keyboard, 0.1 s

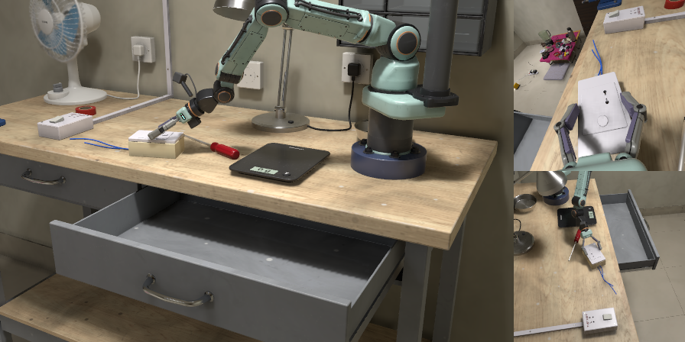R -245 408 1390, -83 54 15, 18 0 98, 66. Camera 617, 0 35 94, 100 0 0

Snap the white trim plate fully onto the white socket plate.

> d1 r5 x4
